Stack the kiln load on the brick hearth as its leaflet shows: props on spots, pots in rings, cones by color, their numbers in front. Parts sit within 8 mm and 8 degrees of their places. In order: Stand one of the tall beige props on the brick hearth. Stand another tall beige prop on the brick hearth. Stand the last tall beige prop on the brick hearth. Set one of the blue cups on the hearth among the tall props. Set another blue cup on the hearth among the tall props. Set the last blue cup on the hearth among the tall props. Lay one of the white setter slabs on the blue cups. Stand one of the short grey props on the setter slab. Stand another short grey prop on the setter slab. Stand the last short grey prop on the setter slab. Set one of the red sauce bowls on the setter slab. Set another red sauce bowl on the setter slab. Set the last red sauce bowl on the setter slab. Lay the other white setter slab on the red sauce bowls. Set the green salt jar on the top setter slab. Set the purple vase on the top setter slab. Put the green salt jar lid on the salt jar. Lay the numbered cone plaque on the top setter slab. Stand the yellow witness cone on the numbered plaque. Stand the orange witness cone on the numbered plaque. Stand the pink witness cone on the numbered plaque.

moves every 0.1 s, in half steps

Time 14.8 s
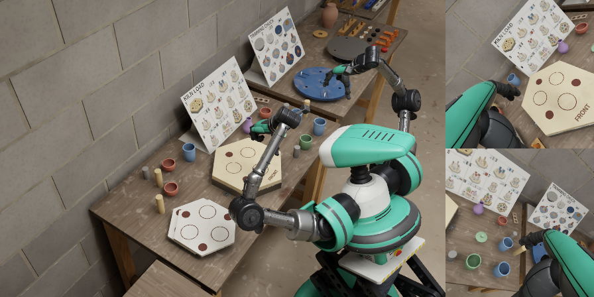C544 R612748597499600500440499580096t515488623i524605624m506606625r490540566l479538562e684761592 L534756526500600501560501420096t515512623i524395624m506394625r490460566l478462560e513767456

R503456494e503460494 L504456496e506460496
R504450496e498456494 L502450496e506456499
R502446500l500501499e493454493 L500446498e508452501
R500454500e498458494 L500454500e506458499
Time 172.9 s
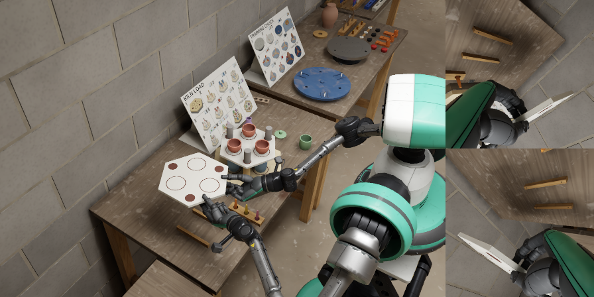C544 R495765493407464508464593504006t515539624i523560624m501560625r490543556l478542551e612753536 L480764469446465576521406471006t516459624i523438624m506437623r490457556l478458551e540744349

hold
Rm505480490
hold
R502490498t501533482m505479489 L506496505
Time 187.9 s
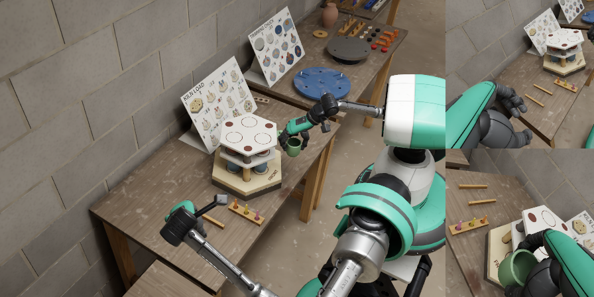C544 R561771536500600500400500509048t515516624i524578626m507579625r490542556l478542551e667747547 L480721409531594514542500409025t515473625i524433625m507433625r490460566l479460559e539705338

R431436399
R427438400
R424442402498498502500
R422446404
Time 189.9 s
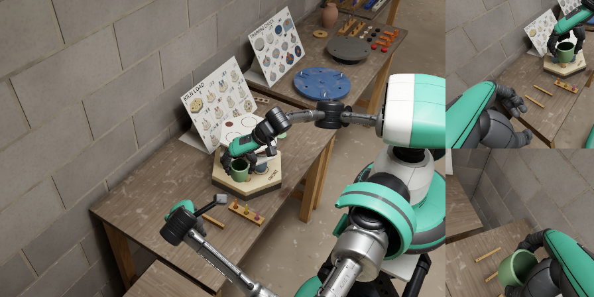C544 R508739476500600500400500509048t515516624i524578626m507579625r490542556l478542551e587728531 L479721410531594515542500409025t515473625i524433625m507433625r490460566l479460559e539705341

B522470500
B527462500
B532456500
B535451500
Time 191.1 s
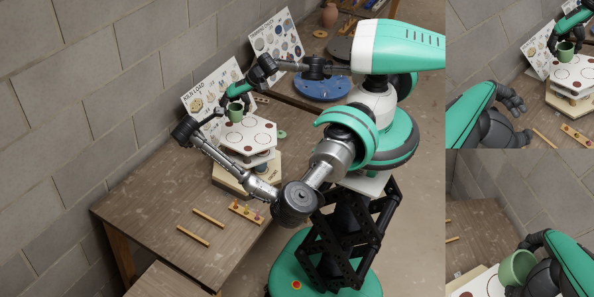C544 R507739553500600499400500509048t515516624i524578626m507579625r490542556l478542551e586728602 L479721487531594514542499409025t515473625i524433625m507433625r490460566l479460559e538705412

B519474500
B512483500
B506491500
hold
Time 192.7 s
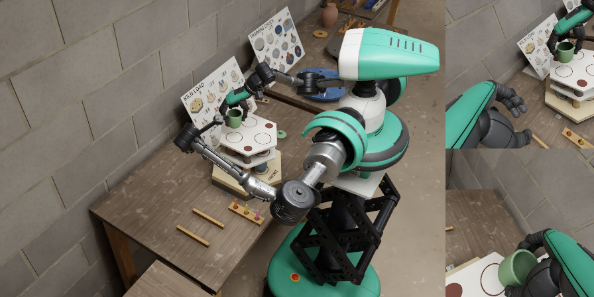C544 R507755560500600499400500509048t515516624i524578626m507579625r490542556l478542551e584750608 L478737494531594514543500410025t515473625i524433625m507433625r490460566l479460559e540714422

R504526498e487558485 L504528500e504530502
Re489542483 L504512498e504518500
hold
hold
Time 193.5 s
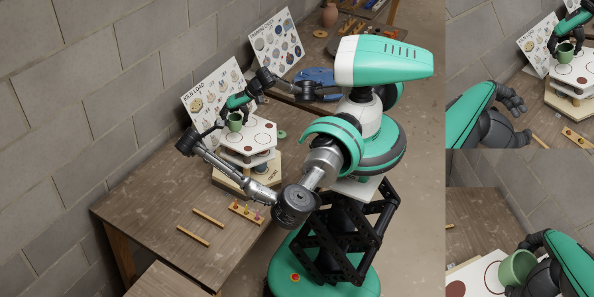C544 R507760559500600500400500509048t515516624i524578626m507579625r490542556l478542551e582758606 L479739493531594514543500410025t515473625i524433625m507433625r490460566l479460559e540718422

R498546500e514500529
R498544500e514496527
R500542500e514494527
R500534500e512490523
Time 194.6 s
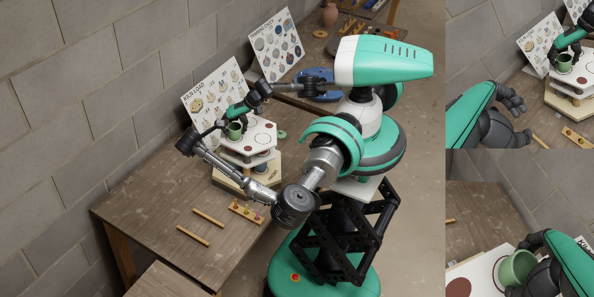C544 R507770559500600500400500509048t515515624i524578626m506579625r490543556l478542551e586757613 L479739493531594514543500410025t515473625i524433625m507433625r490460566l479460559e540718422

Rt500499500i500502500r500499500
Rt500498500i500502500m500502500
R500498500t500498500i500503500m500503500
R500478500t500495500i500506500m500506500r500500501l500499501
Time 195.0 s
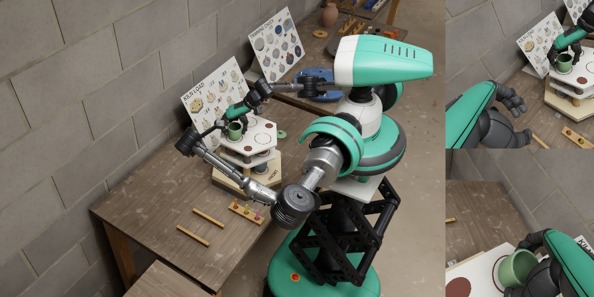C544 R506770560500600500400500509054t515512624i524581626m506582625r490542556l478542551e586757613 L478739493531594514543500410025t515473625i524433625m507433625r490460566l479460559e540718422

R500456500t500491500i500509500m500509500r500499504l501497503e486466505
R500444500l500499504e485442515
R502446500r500499507l501497504e488432519
R502464500l500499505e493454513
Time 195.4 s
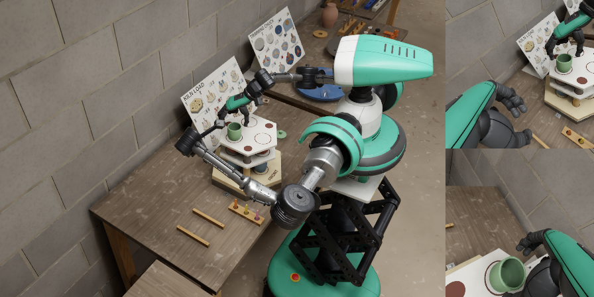C544 R507759560500600500400500509070t515504624i524589626m506590625r490540562l478539555e583747616 L478739493531594514543500410025t515473625i524433625m507433625r490460566l479460559e540718422

R502486500500500500500
Rr500500502
Rr500500502l501500502
R500496502t500504500i500499500m500497500
R503478508t500506500i500496500m500495500
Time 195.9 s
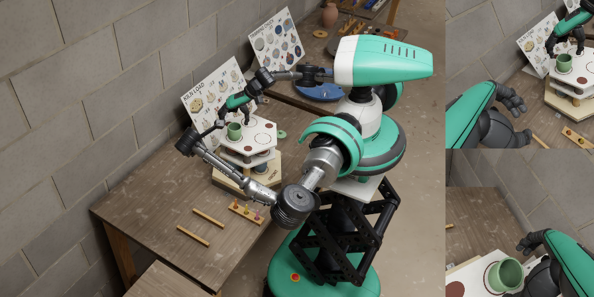C544 R507758560500600500400500509070t515504624i524590626m506589625r490540565l479539559e583744617 L478739493531594514543500410025t515473625i524433625m507433625r490460566l479460559e540718422

R506464522e505470518
R512476547t500505500i500496500m500495500e523470540
R518500575t500504500i500496500m500496500e545492554
R526524600i500496500
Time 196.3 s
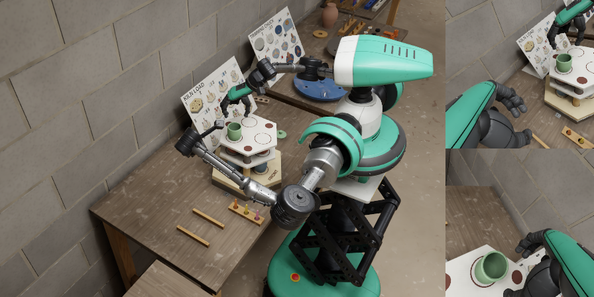C544 R508754566500600500400500509060t515510624i524585626m506584626r490540566l479539559e587740624 L478739493531594515543500410025t515473625i524433625m507433625r490460566l479460559e540718422

R530534614i500499500
R530544616t500507500i499497500m500496499r500500499l500501499e581542553
R530550614t500501500i500499500m500499500r499500500l500501500
R529560610t500499500
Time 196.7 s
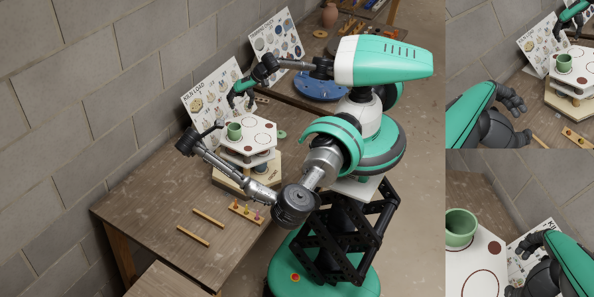C544 R515763593500600500400500509050t515516624i523581626m506580625r490540565l479539559e605748635 L479739494531594514543500410025t515473625i524433625m507433625r490460566l479460559e540718422

R527564606r500500501l500500501
R527572602m500501500
R526576600
R526580598
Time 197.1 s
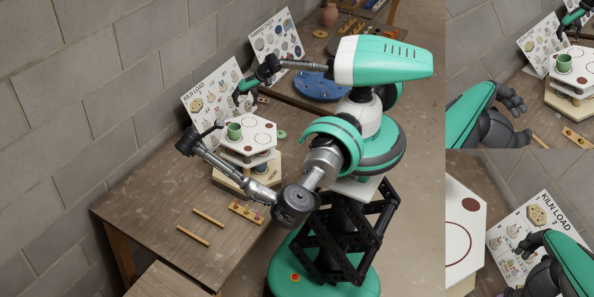C544 R521778615500600500400500509054t515512624i524582626m506581625r490541566l479539560e622754641 L479739493531594515543500410025t515473625i524433625m507433625r490460566l479460559e540718422

R526582594
R521592583
R515598565e540514499
R511590537
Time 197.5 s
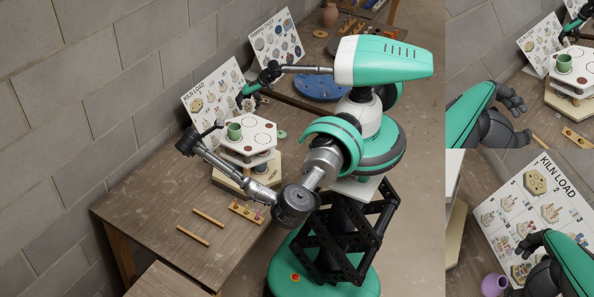C544 R526797632500600499400500508054t515512624i524582626m506581625r490541566l479539560e633757642 L479739494531594514543500410025t515473625i524433625m507433625r490460566l479460559e540718422

R505570516
R500540502
R500514498
hold
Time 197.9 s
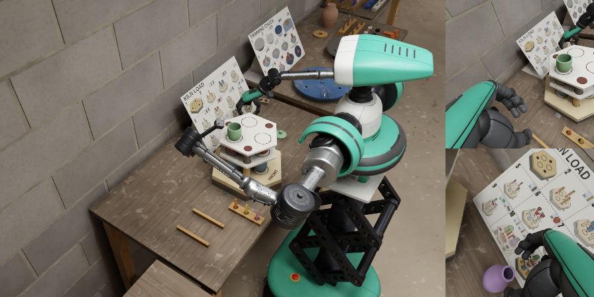C544 R526807634500600500400500509054t515512624i524582626m506581625r490541566l479539560e635760641 L478739493531594514543500410025t515473625i524433625m507433625r490460566l479460559e540718422

hold
R502512500t500503500i500497500m500497500
R502526500t500505500i500495500m500495500
R502534498t500505500m500495500
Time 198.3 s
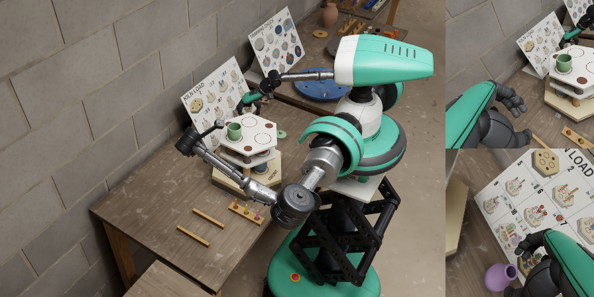C544 R527810634500600500400500509050t515514624i524579626m506579625r490541566l479539560e635760640 L479739493531594514543500410025t515473625i524433625m507433625r490460566l479460559e540718422

R500532498t500505500i500495500m500495500
R502530500t500504500i500494500m500495500
R502526500t500504500i500494500m500495500
R500516500t500504500i500494500m500495500
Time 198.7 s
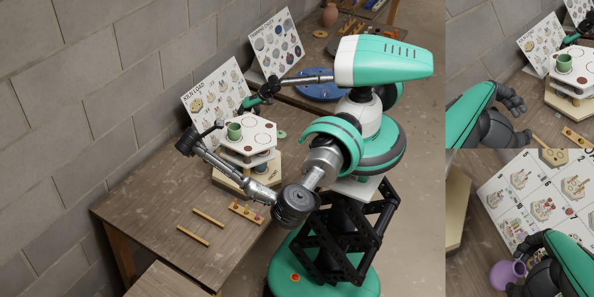C544 R527816634500600500400500509038t515520624i524572626m506573625r490541566l479539560e635763639 L479739493531594514543500410025t515473625i524433625m507433625r490460566l479460559e540718422

Rt500504500i500494500m500495500
Rt500504500i500494500m500495500
Rt500504500i500494500m500495500
Rt500504500i500494500m500495500
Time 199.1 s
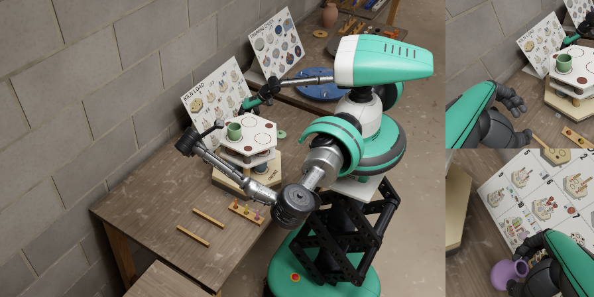C544 R527817634500600500400500509027t515524624i524565626m506567625r490541566l479539560e635763639 L479739493531594514543500410025t515473625i524433625m507433625r490460566l479460559e540718422

Rt500504500i500493500m500495500
Rt500504500i500493500m500495500
Rt499500500i500498499m500497500
Rt500506499i499497499m500498499r500500499l500500499
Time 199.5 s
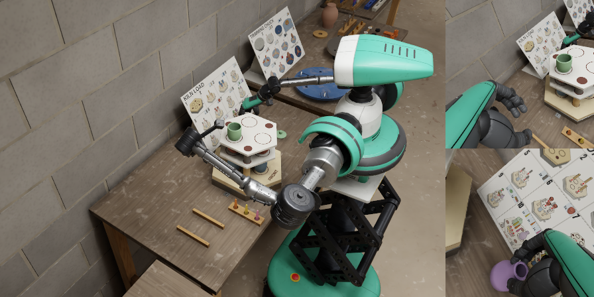C544 R527817634500600500400500509021t515526625i524560626m506563626r490541566l479539560e635763639 L479739493531594514543500410025t515473625i524433625m507433625r490460566l479460559e540718422

Rt501512497i499495498m500496498r500500497l500500497
R502496500t502517496i498493498m500495497
R500478500t502515496m500494497r500500497l501500497
R500454498t502515496i498491497m499492497r500500497l501501498
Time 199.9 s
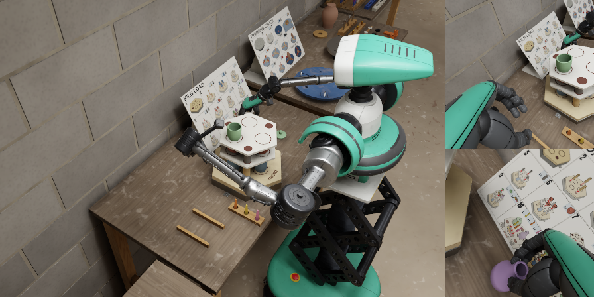C544 R527815634500600500400500509019t515528624i524560626m507563625r490540563l479539557e635762639 L478739494531594514543500410025t515473625i524433625m507433625r490460566l479460559e540718422

R499422494l501501498
R499398488r500500497l500500498
R498384478r500500497l500500498
R497380466e481462516
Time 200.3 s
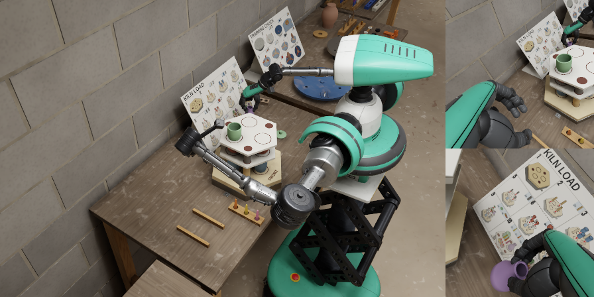C544 R526796631500600500400500509018t515528624i524560626m506562625r490540560l479540554e634757642 L479739494531594514543500410025t515473625i524433625m507433625r490460566l479460559e540718422

R496380454t501515496r500501497l500501498
R497384446
R497386440
R497390436r499501499l500501498
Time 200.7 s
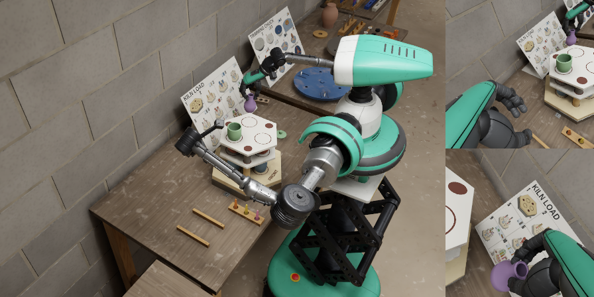C544 R526772621500600500400500509018t515528624i524560626m506562625r490541557l479541552e627750643 L478739494531594514543500410025t515473625i524433625m507433625r490460566l479460559e540718422

R494396426
R493406416
R492430408r500501499
R494456404
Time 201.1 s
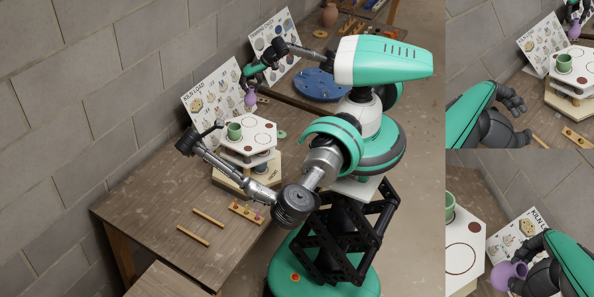C544 R524752603500600500400500509018t515528624i524560626m506562625r490542556l478542551e613744641 L479739494531594514543500410025t515473625i524433625m507433625r490460566l479460559e540718422

R494482402
R494500406e448490474
R496518434
R499528464
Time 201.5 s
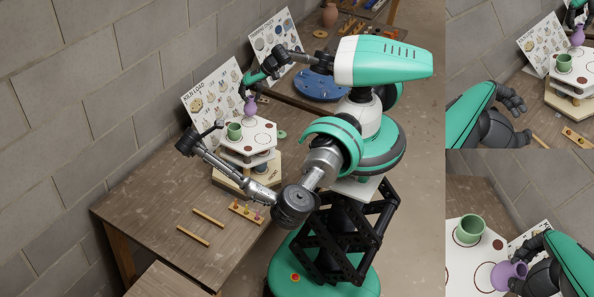C544 R523752585500600500400500509018t515528624i524560626m506562625r490543556l478542551e603742636 L478739493531594514543500410025t515473625i524433625m507433625r490460566l479460559e540718422

R499520488
hold
hold
hold
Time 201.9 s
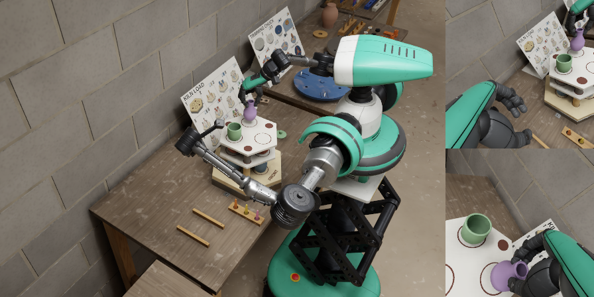C544 R523754584500600500400500509018t515528624i524560626m506562625r490543556l478542551e602743635 L479739494531594514543500410025t515473625i524433625m507433625r490460566l479460559e540718422

R500510496
R499522494
R500526496
R500524500
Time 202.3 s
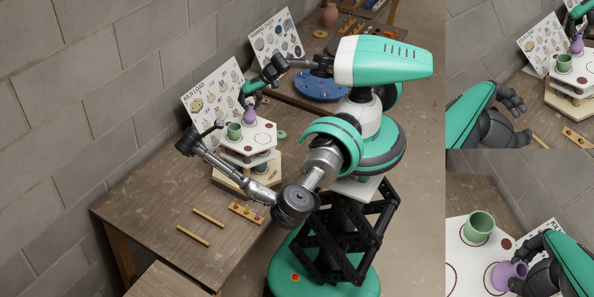C544 R523759583500600500400500509018t515528624i524560626m506562625r490543556l478542551e603745635 L478739493531594514543500410025t515473625i524433625m507433625r490460566l479460559e540718422

R500514500
hold
R502502500
hold
Rt501511497i499493498m500495498
Rt500504499i500498499m500498499
R500500500t500499500i500501500m500501500
Rt500499500i500501500m500501500
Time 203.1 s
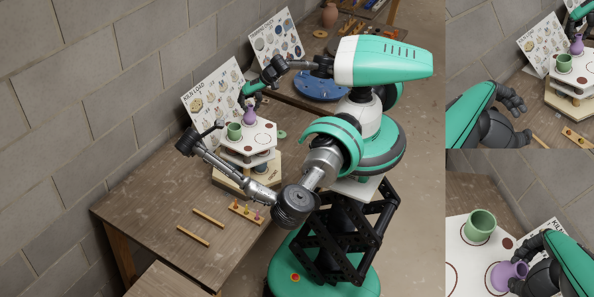C544 R523760583500600500400500509021t514527624i524561626m506563625r490543556l478542551e603746635 L479739493531594514543500410025t515473625i524433625m507433625r490460566l479460559e540718422

Rt500498500i499502500m500502500
Rt500498500i500502500m500502500
Rt500494500i500507500m500506500r500499501l500499501
Rt500490500i500514500m500511500r500497503l501497503
Rt501493500i500512500r500498506l500499504
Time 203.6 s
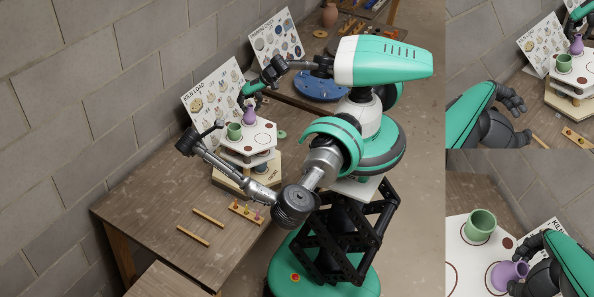C544 R523760583500600500400500509033t514521624i524568626m506570626r490541557l478541552e603746635 L479739493531594514543500410025t515473625i524433625m507433625r490460566l479460559e540718422

Rt501497500m501506500r500499504l500499503
Rr500500503l500500506
R500494500r500500502
R502478500r500500502
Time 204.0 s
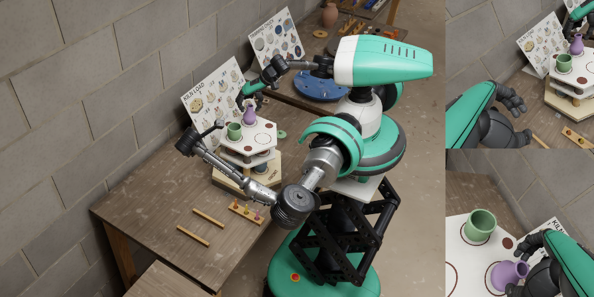C544 R523760583500600500400500509043t515518624i524576626m506576626r490540562l478539558e603746635 L479739493531594514543500410025t515473625i524433625m507433625r490460566l479460559e540718422

R502460502i500499500r500500502
R507446507r500500502l501500501
R515442517r500500502
R535462535r500500502
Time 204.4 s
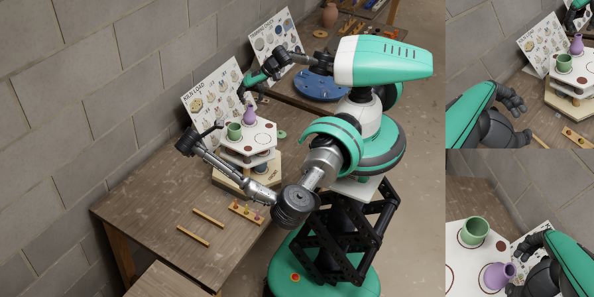C544 R524749584500600500400500509042t515518624i524575626m507576626r490540564l479539559e602741636 L478739493531594514543500410025t515473625i524433625m507433625r490460566l479460559e540718422

R553492556
R568526573r500500501
R575552580e624526540
R573576576e637526531
